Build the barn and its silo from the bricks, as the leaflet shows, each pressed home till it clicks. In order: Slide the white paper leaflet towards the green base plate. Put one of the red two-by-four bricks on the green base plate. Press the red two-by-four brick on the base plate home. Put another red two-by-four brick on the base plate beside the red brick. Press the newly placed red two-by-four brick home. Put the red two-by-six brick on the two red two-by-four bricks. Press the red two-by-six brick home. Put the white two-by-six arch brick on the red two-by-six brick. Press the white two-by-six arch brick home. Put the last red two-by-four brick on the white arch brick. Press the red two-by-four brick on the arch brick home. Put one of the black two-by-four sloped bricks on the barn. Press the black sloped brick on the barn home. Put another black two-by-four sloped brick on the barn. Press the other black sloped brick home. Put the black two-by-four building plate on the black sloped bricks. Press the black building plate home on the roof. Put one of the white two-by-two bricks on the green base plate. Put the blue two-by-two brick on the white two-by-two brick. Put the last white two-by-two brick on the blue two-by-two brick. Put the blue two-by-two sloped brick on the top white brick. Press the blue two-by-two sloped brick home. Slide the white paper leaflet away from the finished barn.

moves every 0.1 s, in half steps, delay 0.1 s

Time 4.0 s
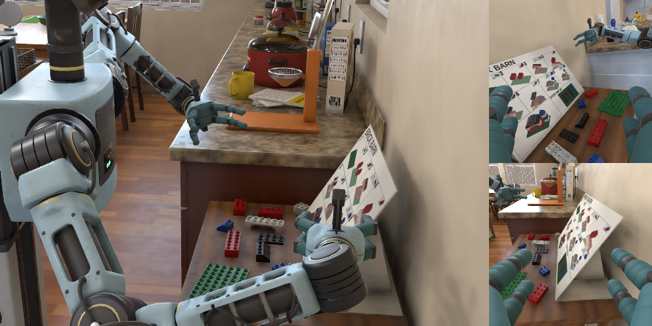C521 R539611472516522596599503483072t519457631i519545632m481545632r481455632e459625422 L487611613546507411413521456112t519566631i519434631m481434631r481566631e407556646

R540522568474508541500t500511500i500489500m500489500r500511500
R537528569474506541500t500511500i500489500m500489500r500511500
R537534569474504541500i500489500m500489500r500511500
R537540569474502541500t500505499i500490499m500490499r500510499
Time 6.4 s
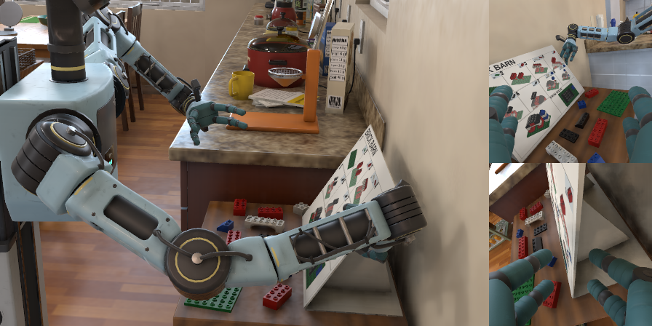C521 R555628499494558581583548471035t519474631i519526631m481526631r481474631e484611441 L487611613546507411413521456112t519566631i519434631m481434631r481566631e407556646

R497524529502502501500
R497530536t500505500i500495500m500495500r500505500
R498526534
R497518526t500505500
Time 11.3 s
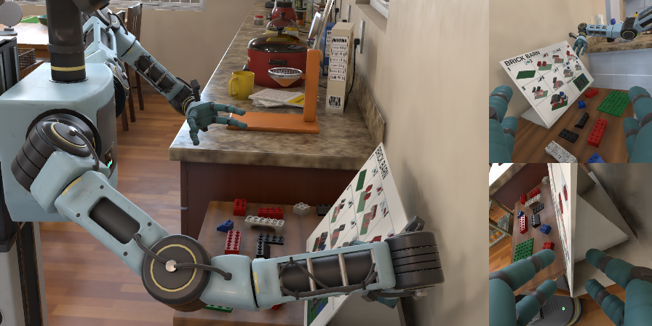C521 R552628465494558581582549471030t518477631i519523631m481524631r481477631e480607429 L485611613546507411413521456112t519566631i519434631m481434631r481566631e406555645

R505488455 L437496498
R499480450 L437498498
R488474454 L448500497
R471466469 L468502498
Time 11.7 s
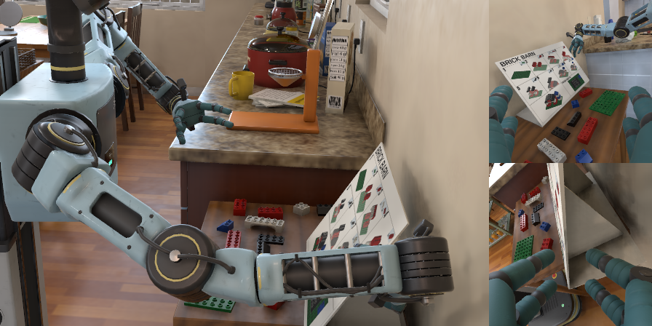C521 R552626457494558581582549471030t518477631i519523631m481524631r481477631e481603429 L476611612547507412413521456112t519566631i519434631m481434631r481566631e402551642

R453458488e463512457
R444460509 L493500499
R440466526
R447478540
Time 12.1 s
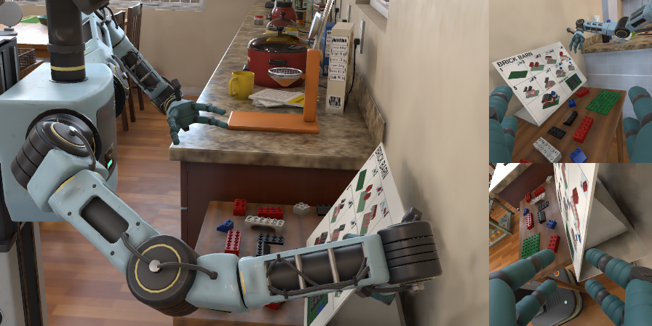C521 R544619457495558581582548470030t518477631i519523631m481524631r481477631e474607422 L474611612546507412413521456112t519566631i519434631m481434631r481566631e402550642

R459488544
R473496540
R482500532
hold
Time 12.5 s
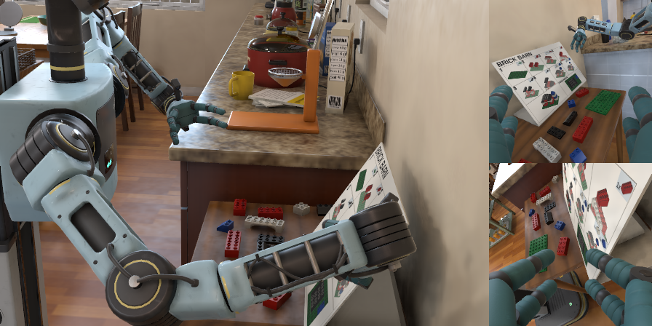C521 R539618464494558581582549471030t518477631i519523631m481524631r481477631e470610420 L474611612546507411413521456112t519566631i519434631m481434631r481566631e402550642

R495500509
hold
hold
hold
hold
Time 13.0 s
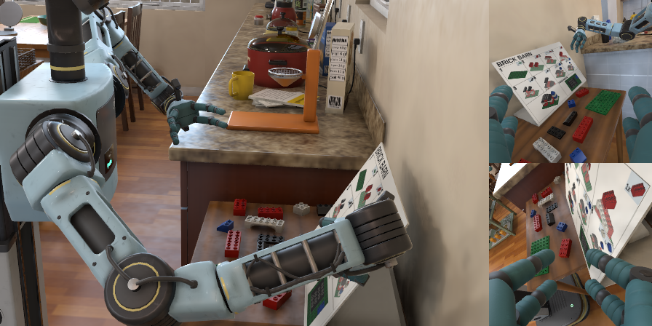C521 R539618465494558581582549471030t518477631i519523631m481524631r481477631e469610420 L474611612546507411413521456112t519566631i519434631m481434631r481566631e402550642

hold
hold
L496500499
hold
hold
L497498497
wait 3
B498504500
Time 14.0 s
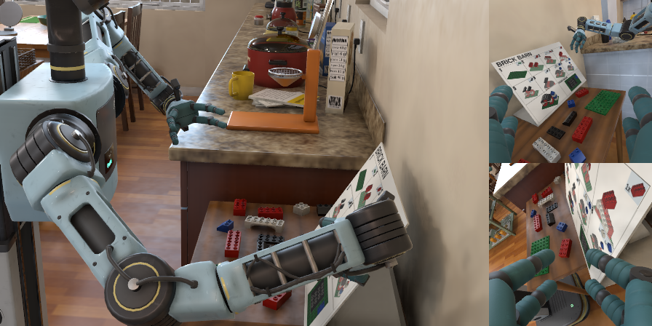C521 R539618465494558581582549471030t518477631i519523631m481524631r481477631e469610420 L474611612546507411413521456112t519566631i519434631m481434631r481566631e402550641

B495512500
B491523500
B488532501
B485540501
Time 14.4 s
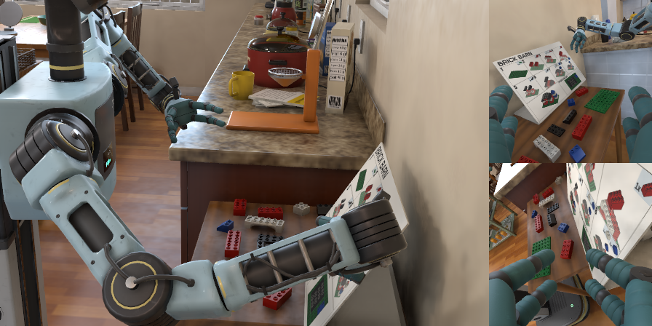C521 R536619470494557582582549471030t518477631i519523631m481524631r481477631e466610428 L471611617546507411413521456112t519566631i519434631m481434631r481566631e398550650

B482548501
B480554500
B478559501
B476563501
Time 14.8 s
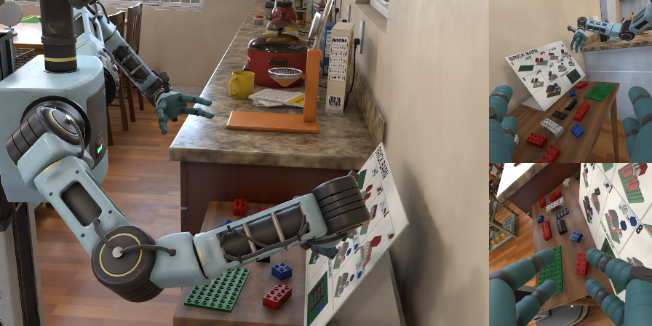C521 R527618492494558581582549471030t518477631i519523631m481524631r481477631e457610450 L462611639546507412413521456112t519566631i519434631m481434631r481566631e389550671

B475565501
B475566501
B476566501
B476564501
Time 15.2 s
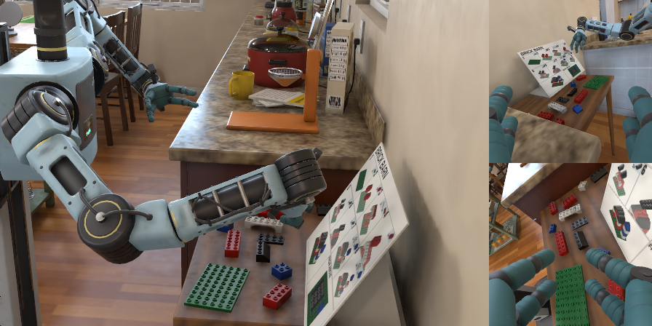C521 R516618519494558581582549472030t518477631i519523631m481524631r481477631e445610477 L450611666546507412413521456112t519566631i519434631m481434631r481566631e376550698

B477560501
B479556501
B481550501
B484543501
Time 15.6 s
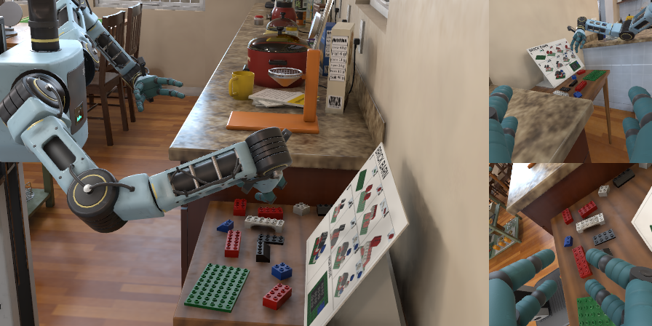C521 R505618544493558581582549472030t518477631i519523631m481524631r481477631e435610501 L439611691547507412413521456112t519566631i519434631m481434631r481566631e366550722

B487535501
B490526500
B494517500
B497508500
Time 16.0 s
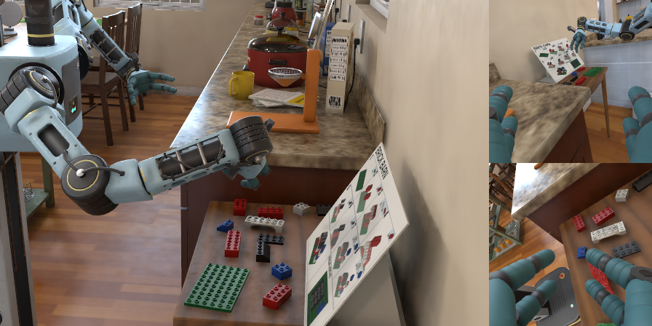C521 R499618558493558581582549472030t518477631i519523631m481524631r481477631e430610512 L433611705547507412413521455112t519566631i519434631m481434631r481566631e361550733

hold
hold
hold
hold
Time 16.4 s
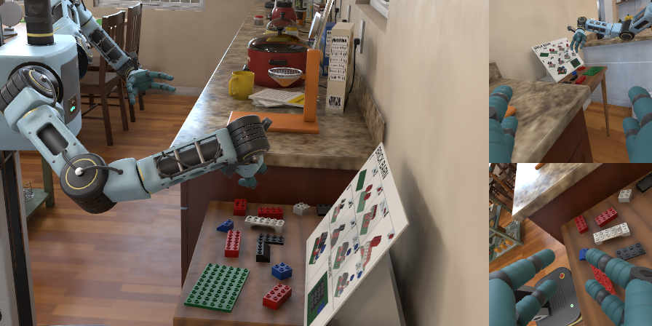C521 R499618558493558581582549472030t518477631i519523631m481524631r481477631e430610513 L433611705547507412413521455112t519566631i519434631m481434631r481566631e360550734

hold
R499504514500498497500t500492500i500507500m500507500r500492500
R499512530501496493500
R500524560499492486500t500494500
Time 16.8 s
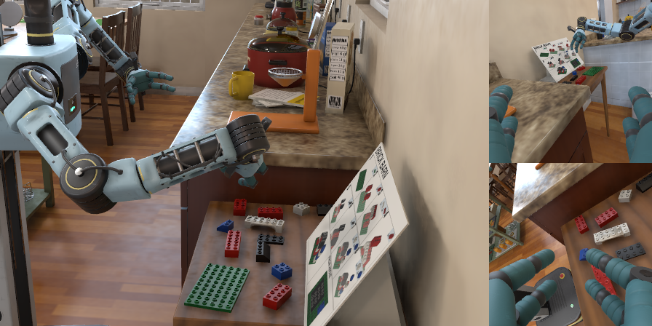C521 R499619560493558581583549472036t518473631i519526631m481526631r481474631e430611513 L433611705547507412413521455112t519566631i519434631m481434631r481566631e360550734

R502534584499490479500i500503500
R501542604499488473500
R500546614500486472500
R501550617498486470500
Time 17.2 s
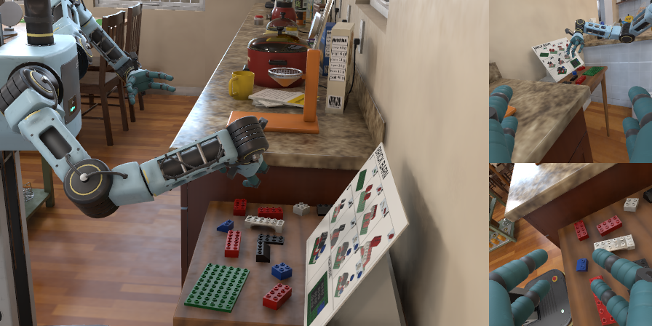C521 R500624574495559580589538477044t518470631i519530631m481530631r481470631e431616518 L433611705547507412413521455112t519566631i519434631m481434631r481566631e360550734

R502554618498486470500
R502560615497486472500
R500564614497486472500
R500568611496486473500
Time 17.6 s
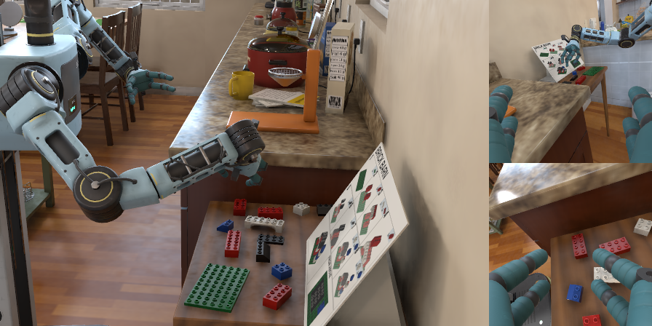C521 R500634593498561579596523485044t518470631i519530631m481530631r481469631e433622526 L433611705547507412413521455112t519566631i519434631m481434631r481566631e360550734

R501570609496486473500
R501570607496488473500
R499568600496488473500
R500554580496490479500
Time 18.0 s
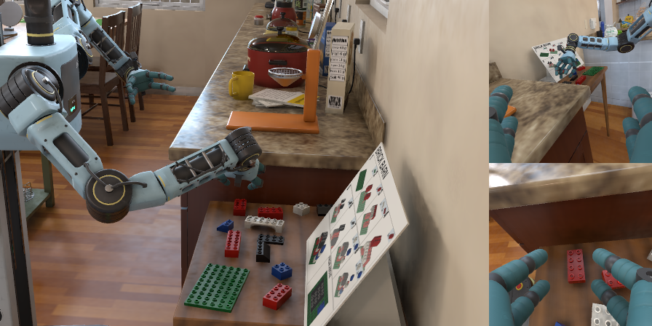C521 R501645611500563578599509492044t518470631i519530631m481530631r481469631e434626535 L433611705547507412413521455112t519566631i519434631m481434631r481566631e360550734

R499540556497494485500
R500522531
hold
R497504503500500497500
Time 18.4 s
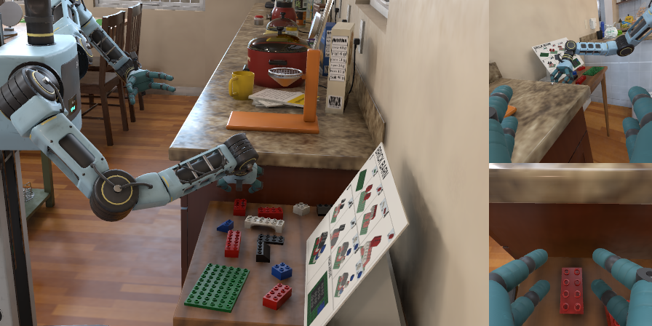C521 R501652621503564577600501496044t518470631i519530631m481530631r481469631e435628540 L433611705547507412413521455112t519566631i519434631m481434631r481566631e360550734

R498500499
hold
hold
R498510499
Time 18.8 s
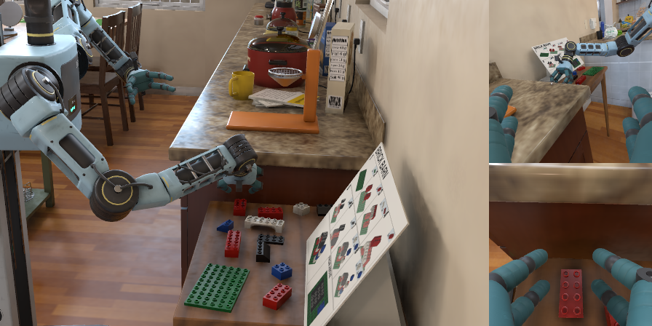C521 R501652621503564577600500496044t518470631i519530631m481530631r481469631e435628540 L433611705547507412413521455112t519566631i519434631m481434631r481566631e360550734

R500526500500502500500
R499544502
R499554502
R497550500
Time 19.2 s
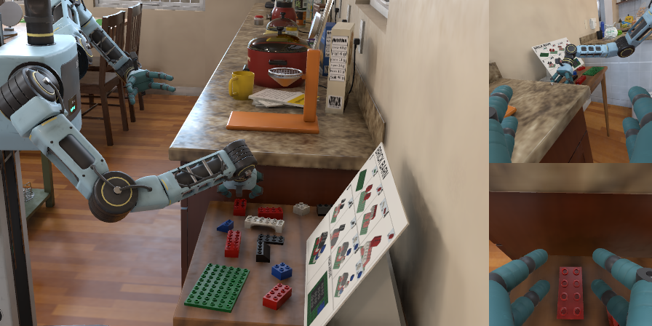C521 R502658621504564577600500495044t518470631i519530631m481530631r481469631e434630541 L433611705547507412413521455112t519566631i519434631m481434631r481566631e360550734

R498538499t500506500i500495500m500495500r500506500
R498522499t500510500r500510500
R500512497t500505500i500495500m500495500r500505500
Rt500505500i500495500m500494500r500505500
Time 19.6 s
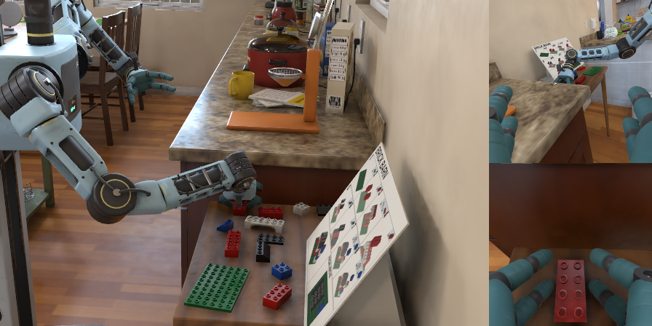C521 R502663621504564577600500495033t518477631i519526631m481526631r481476631e433631542 L433611705547507412413521455112t519566631i519434631m481434631r481566631e360550734

Ri500495500m500494500r500503500
Ri500496499m500496499r500504499
R498498499t500508498i500488497m500487496r500513497
Rt500512495i500481493m500480492r500521492
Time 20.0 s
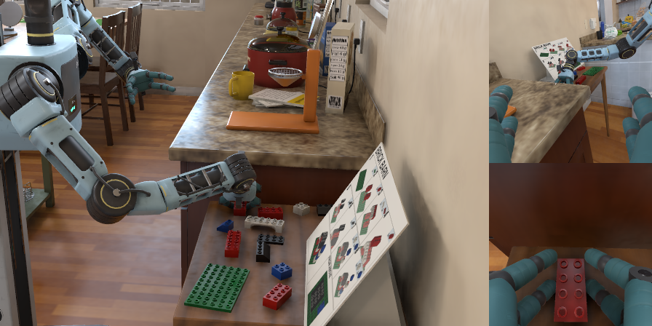C521 R502664621504564576600500495023t518481631i519520630m481522631r481478631e433631542 L433611705547507412413521455112t519566631i519434631m481434631r481566631e360550734

R498496499t500509497i500485495m500482494r500518494
R498488499t500494502i500507502m500499500r500500501
R498476499i500513505
R498464499m500498500
